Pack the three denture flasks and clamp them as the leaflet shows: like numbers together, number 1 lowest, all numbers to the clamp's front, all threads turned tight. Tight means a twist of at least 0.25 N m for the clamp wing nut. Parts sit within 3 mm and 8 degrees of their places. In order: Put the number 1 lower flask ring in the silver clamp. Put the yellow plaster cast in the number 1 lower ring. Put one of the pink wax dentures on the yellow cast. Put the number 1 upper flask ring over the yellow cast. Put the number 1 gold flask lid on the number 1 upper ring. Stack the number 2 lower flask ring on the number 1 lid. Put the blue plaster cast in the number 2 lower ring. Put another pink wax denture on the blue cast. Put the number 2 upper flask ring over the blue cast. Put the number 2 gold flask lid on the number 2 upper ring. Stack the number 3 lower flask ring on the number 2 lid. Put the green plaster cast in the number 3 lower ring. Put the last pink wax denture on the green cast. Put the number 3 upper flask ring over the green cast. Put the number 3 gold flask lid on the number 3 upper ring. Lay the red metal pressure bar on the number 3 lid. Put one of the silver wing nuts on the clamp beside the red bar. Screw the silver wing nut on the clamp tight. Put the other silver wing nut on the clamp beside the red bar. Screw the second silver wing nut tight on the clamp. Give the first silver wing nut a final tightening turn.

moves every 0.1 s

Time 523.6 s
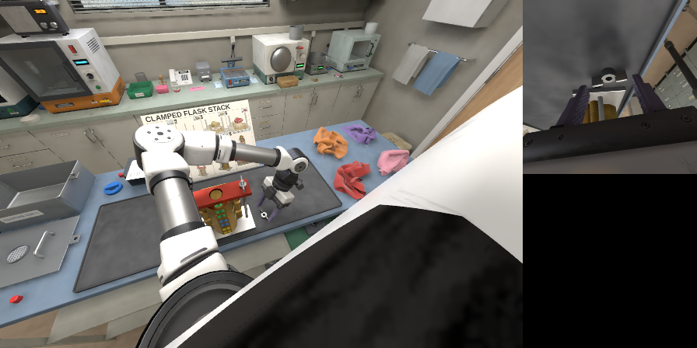C549 R501647330459587472556500417065e445563321

R500517500
R500509500500500500500
hold
R500500500
R500500500500500500477
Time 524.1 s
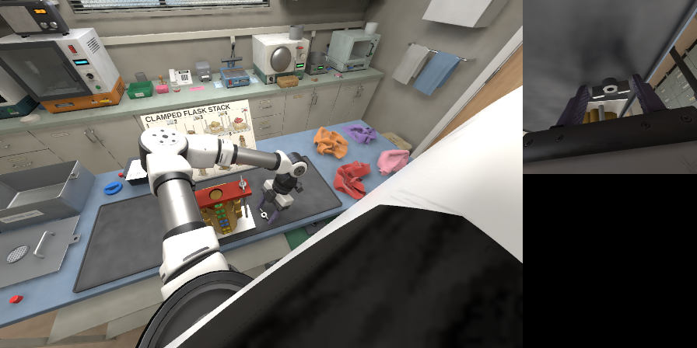C549 R501650330459587472556500417065e446566322

hold
hold
hold
hold
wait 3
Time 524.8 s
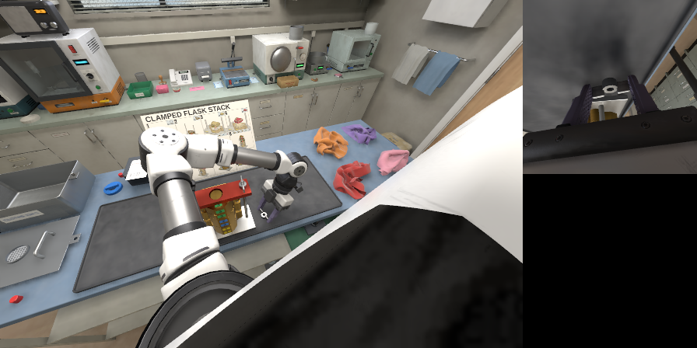C549 R501650330459586472556500417053e446566322

R500488500
R500474500
R500461500
R500453500
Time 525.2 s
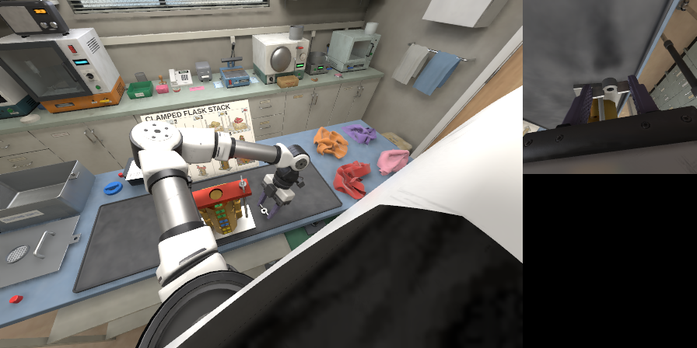C549 R501640330459587472556500417053e444559320

R500450500
R500449500
R500449500499498501500
R500449500500496501500
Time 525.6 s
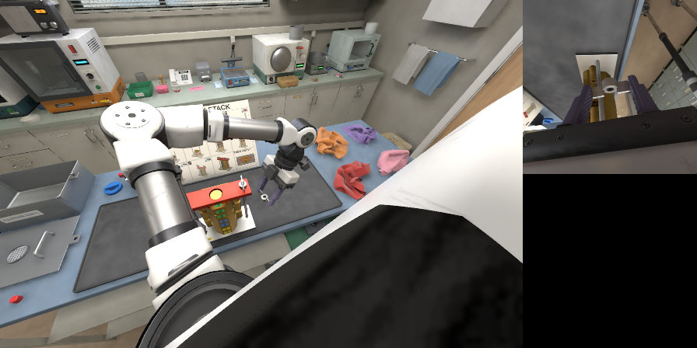C549 R502621330459587472556500417053e443547316

R500449500500492500500
R499449499499488500500
R492452496499485500500
R483458493500483501500
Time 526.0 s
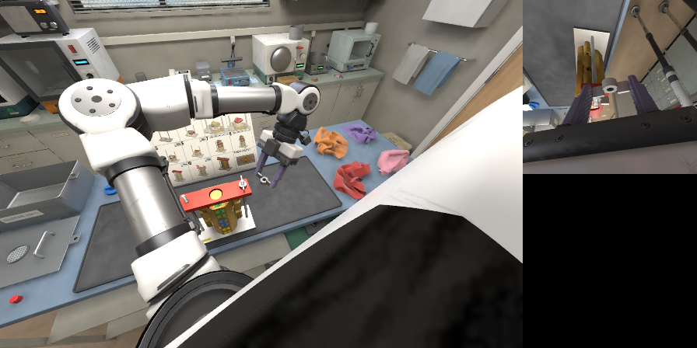C549 R501598329463587466567500426053e441536308

R471470490500482501500
R463482487499482500500e467501469
R458491487499482500500e462514470
R457496487499483500500e465511467
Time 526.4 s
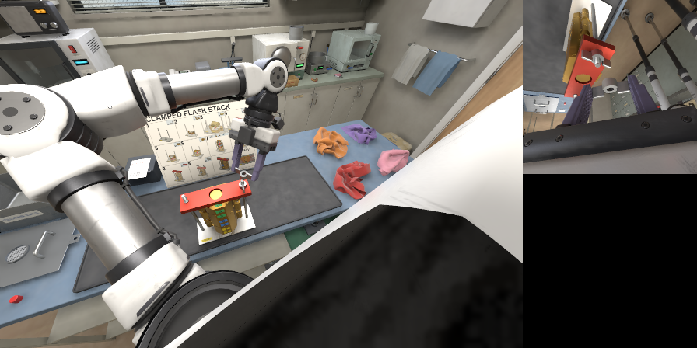C549 R485586324475587457586500450053e428535295

R457498486499483500500
R457500486500483501500
R455501486500483501500
R454502487500483500500
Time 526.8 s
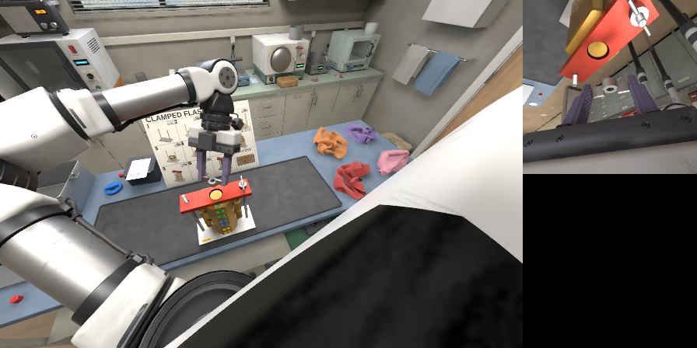C549 R466586318487587452597500474053e415537277

R455504487500485500500
R459507487500487500500e489501463
R469511491500491501500e494500474
R481512495500495501500e496503486
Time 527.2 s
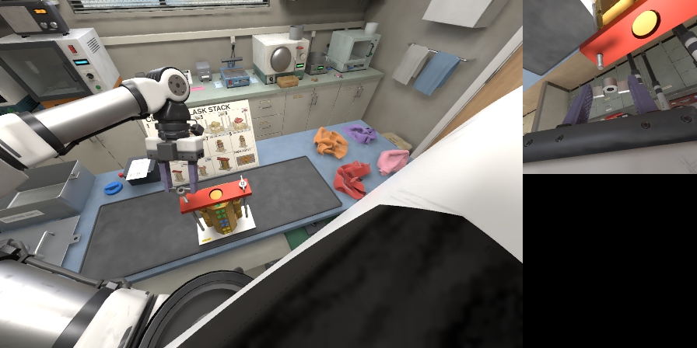C549 R448589313497587450600500494053e410538261

R492508498
hold
R500500500500500500500
R500500500
hold
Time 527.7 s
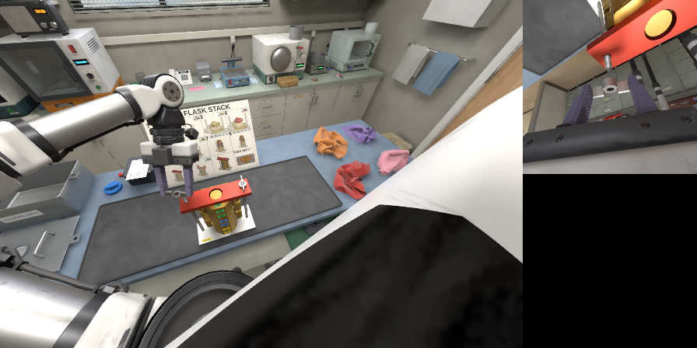C549 R446591312498587450600500495053e409539260

R501501502
R501502503
R502502504
R502502504
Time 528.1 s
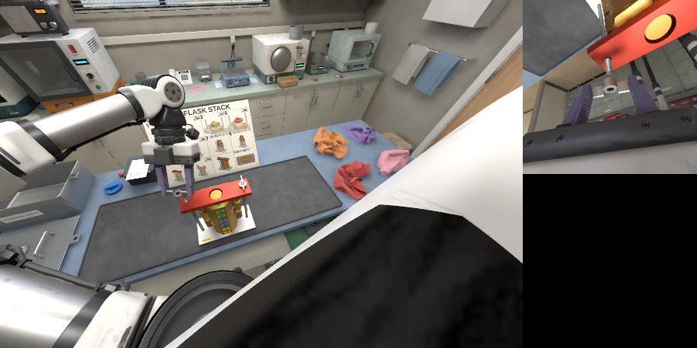C549 R446592313498586450600500495053e409540261

R502502504
R502502504
R501503503
R501504502
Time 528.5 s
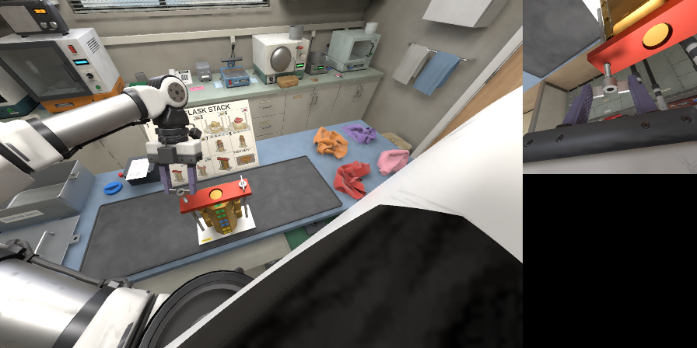C549 R447593315498587450600500495053e409540263

R500504501
R500505500
R500505500
R500505500
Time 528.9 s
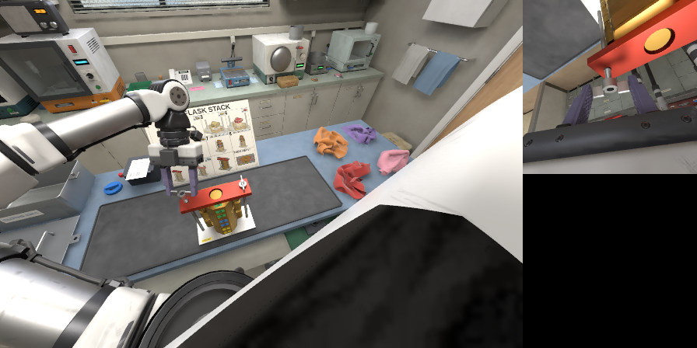C549 R447595315498587450600500495053e409541263

R500505500
R500505500
R500505500
R500505500
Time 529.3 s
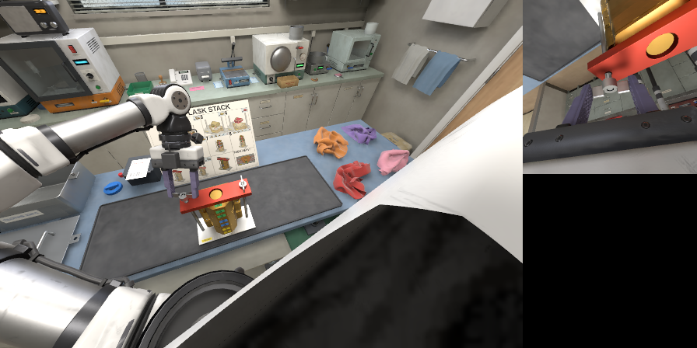C549 R447597315498587450600500495053e408542264

R500505500
R500505500
R500505500
R500504500
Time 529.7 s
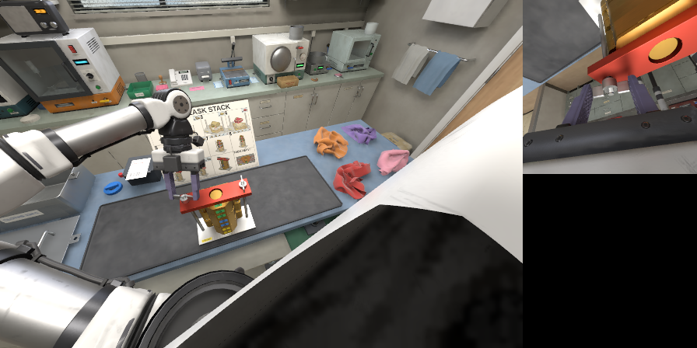C549 R447599315498586450600500495053e408543264

hold
R500500500
hold
hold
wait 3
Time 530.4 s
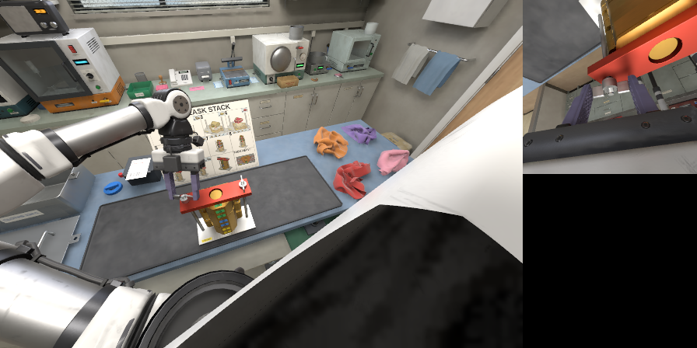C549 R447599315498587450600500495053e408543264

R500500500500507501500
R500500500500515501500
R500500500500518500500
R500500500500518500500
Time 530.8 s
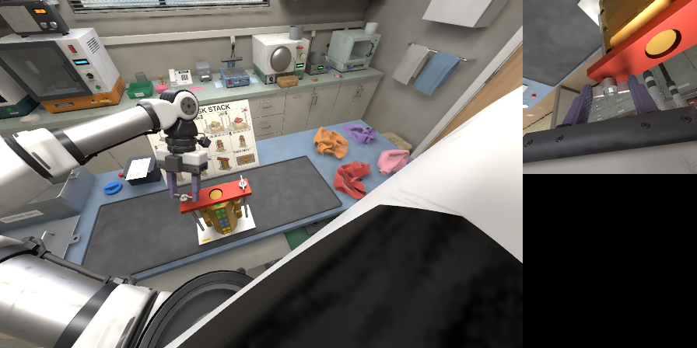C549 R447599315489586451597500477053e408544266

R500500500501518501500
R500500500500517500510
R500500500500510500509
hold
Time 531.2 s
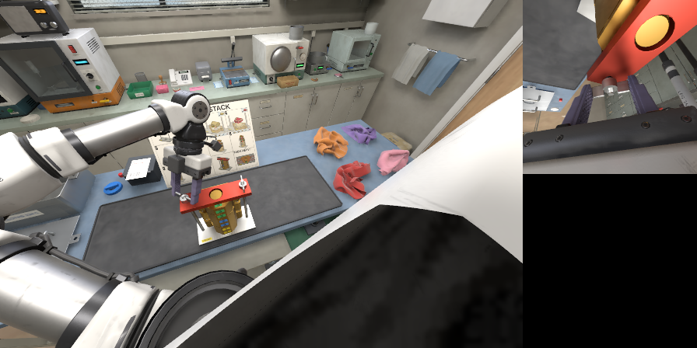C549 R447599315478586455590500456053e408545267

hold
hold
hold
R500500500501500500500
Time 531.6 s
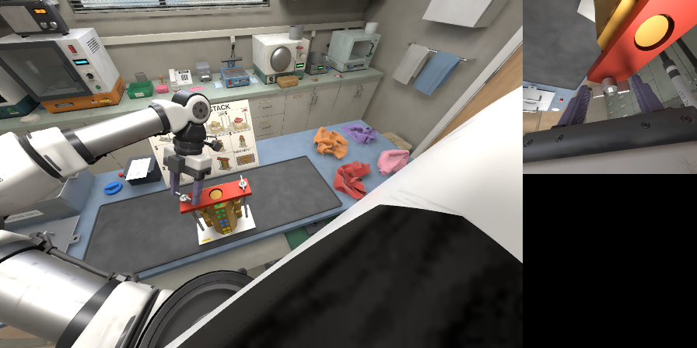C549 R447599315478586455590500456062e408545267

R500501500507500497500
R500501500513500494500
R500501499515500493500
R500501499515500492500
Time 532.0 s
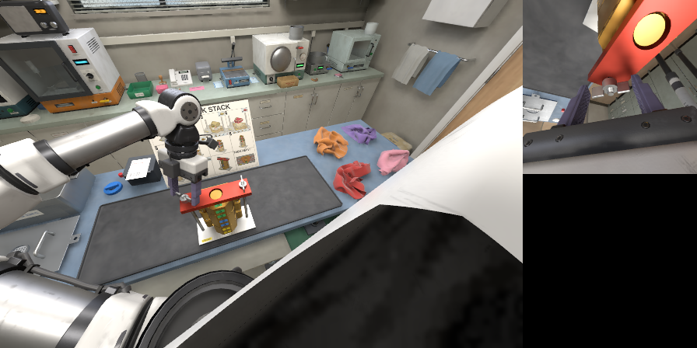C549 R447600315484594469590501456062e405547259

R500501500515500492500e493507464
R499501500516500492500e498501462
R500500500516500492500
R500500499514500493500
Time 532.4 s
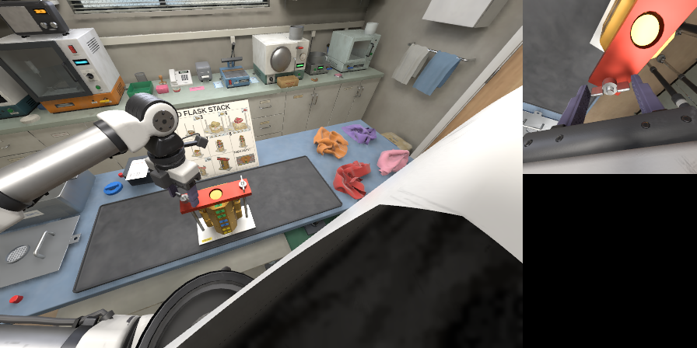C549 R447600315496600492590500456062e403551243

R496500492509500496500
R491500485
R484500490500501500500
R478500500499502500500
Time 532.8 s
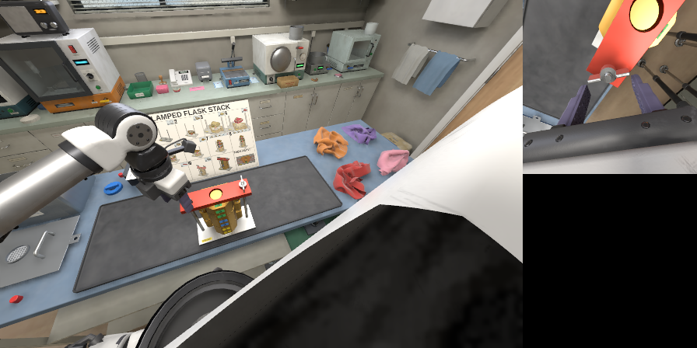C549 R443600311499600501589501455062e402556232

R473501509500503500500
R472501515500503500500
R484500523500503500500
R498500529500503500500
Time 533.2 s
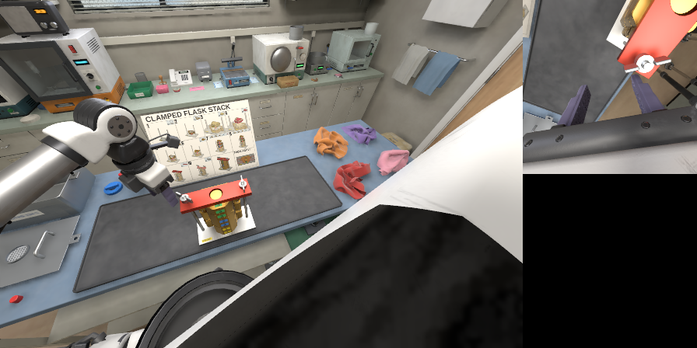C549 R433600317500600500587500451062e402558234

R512500529500503500500
R520500524500503501500
R527500509500502501500
R529501493501502500500
